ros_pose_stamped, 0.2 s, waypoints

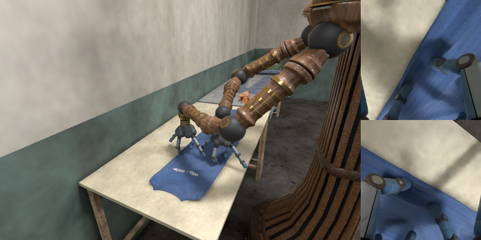R 469 157 819, 0 1 -100, 31 95 1, 61, tips 0 -41 178, 145 0 158, 0 40 177, -145 0 158. L 700 137 820, 0 0 -100, -31 -95 0, 61, tips 0 41 178, 144 0 159, 0 -40 178, -142 0 161. Base. Camera 218 1127 1492, 42 -82 -39, -90 -44 -6
right_pose: {position: {x: 0.4689, y: 0.1575, z: 0.8194}, orientation: {x: 0.156, y: 0.988, z: 0.004, w: 0.001}}
right_gripper: {position: 0.0615}
right_thumb: {thumb_x: 0.0000, thumb_y: -0.0410, thumb_z: 0.1778}
right_index: {index_x: 0.1449, index_y: -0.0001, index_z: 0.1584}
right_middle: {middle_x: 0.0001, middle_y: 0.0401, middle_z: 0.1773}
right_ring: {ring_x: -0.1448, ring_y: 0.0001, ring_z: 0.1581}
left_pose: {position: {x: 0.6996, y: 0.1373, z: 0.8204}, orientation: {x: -0.988, y: 0.157, z: -0.001, w: 0.001}}
left_gripper: {position: 0.0606}
left_thumb: {thumb_x: 0.0000, thumb_y: 0.0407, thumb_z: 0.1778}
left_index: {index_x: 0.1440, index_y: 0.0000, index_z: 0.1591}
left_middle: {middle_x: 0.0000, middle_y: -0.0395, middle_z: 0.1777}
left_ring: {ring_x: -0.1424, ring_y: 0.0000, ring_z: 0.1608}
base: {forward: 0.0000, left: 0.0000, turn_left: 0.000}

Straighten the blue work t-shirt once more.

right_pose: {position: {x: 0.4684, y: 0.1568, z: 0.8174}, orientation: {x: 0.156, y: 0.988, z: 0.001, w: 0.001}}
right_gripper: {position: 0.0372}
right_thumb: {thumb_x: 0.0000, thumb_y: -0.0299, thumb_z: 0.1738}
right_index: {index_x: 0.1366, index_y: -0.0001, index_z: 0.1646}
right_middle: {middle_x: 0.0001, middle_y: 0.0244, middle_z: 0.1717}
right_ring: {ring_x: -0.1368, ring_y: 0.0001, ring_z: 0.1642}
left_pose: {position: {x: 0.6997, y: 0.1375, z: 0.8190}, orientation: {x: -0.988, y: 0.157, z: -0.001, w: 0.002}}
left_gripper: {position: 0.0351}
left_thumb: {thumb_x: 0.0000, thumb_y: 0.0299, thumb_z: 0.1737}
left_index: {index_x: 0.1361, index_y: 0.0000, index_z: 0.1650}
left_middle: {middle_x: 0.0000, middle_y: -0.0232, middle_z: 0.1716}
left_ring: {ring_x: -0.1353, ring_y: 0.0000, ring_z: 0.1664}
